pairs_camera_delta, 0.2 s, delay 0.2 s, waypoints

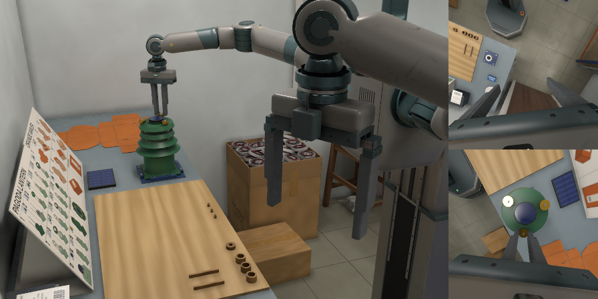R -246 -145 1806, 2 93 38, -96 -8 26, 24. L 128 88 658, 2 93 38, 75 24 -62, 128. Base. Camera 770, -2 -93 -38

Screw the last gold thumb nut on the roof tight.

R: position x=+4 y=+1 z=-2 rotation rx=+1.0 ry=+45.9 rz=+18.6 grip=-24 | L: position x=+0 y=+0 z=+0 rotation rx=+0.0 ry=+0.7 rz=+0.3 | base forward=+0 left=+0 turn_left=+0.0
